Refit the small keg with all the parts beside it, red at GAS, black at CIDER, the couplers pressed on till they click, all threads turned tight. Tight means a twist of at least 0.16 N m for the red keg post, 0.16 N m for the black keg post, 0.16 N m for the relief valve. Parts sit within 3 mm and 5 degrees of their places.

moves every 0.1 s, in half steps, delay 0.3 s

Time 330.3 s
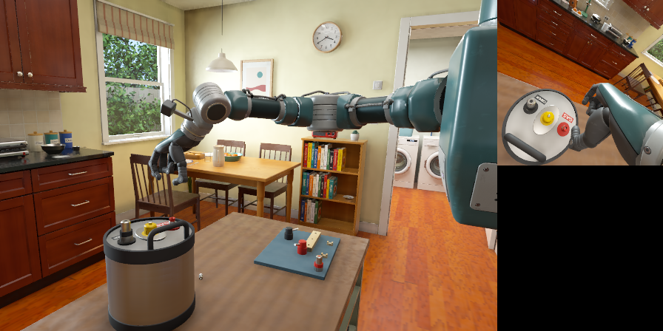C512 R455551436492599490417499556029t516516609i516575608m506544574r490540566l479539559e554507465

R527574536506466499500t500502498i501494497m500500498r500500499l500500499e539520513
R524578529507466500500t500496500i500498500m500500501r500500501l500500501e532518508
R520582524507466500500t501502500m500500501e520522503
R518586521507468497500t501503501m500500501r500500501
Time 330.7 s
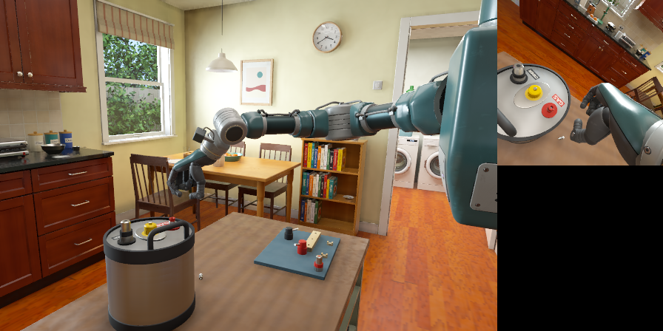C512 R463565447496600492407499537013t517527606i517566608m506544574r490540566l479539559e567513471

R514584518506468499500t501506498i501494498m500500499r500500499l501500499
R511588512506468499500t500501500i500500501m499500500r500500499l501500500
R509590508507472500500t500501500i500501500m500500501
R507590504504476500500m500500501r500500501
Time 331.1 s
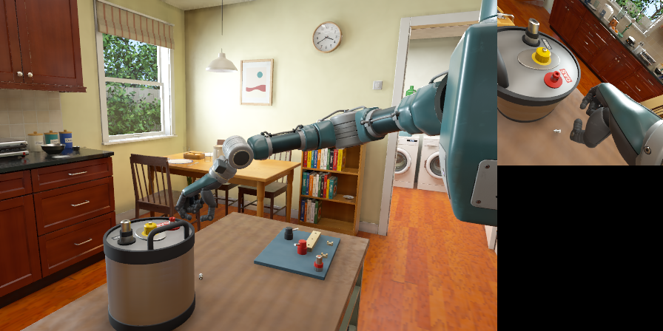C512 R468583454499600496401499512011t517528606i518564608m506544574r490540566l478539560e572517471

R505584503504482500500
R504572500503490499500e482532479
R504560498503496499500e484526481
R502546497502498501500e487524483
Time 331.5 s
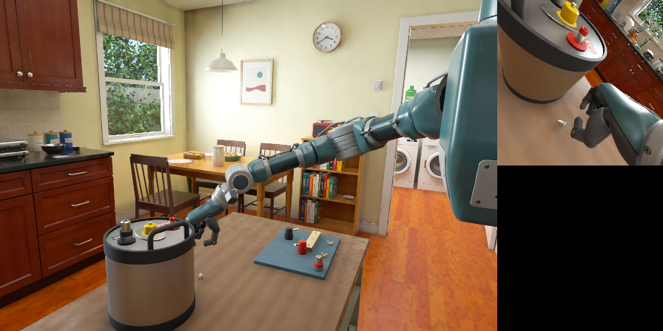C512 R470603456500600499400500491009t518530606i518564608m506543575r490540566l479539560e570525468

R502534497
R501526498
R502520497
R502510497
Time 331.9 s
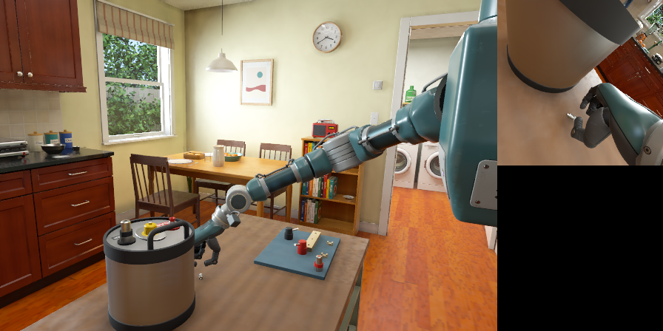C512 R470617457500600500401500486009t518530606i518564607m506543575r490540566l479539560e567531464

hold
hold
hold
hold
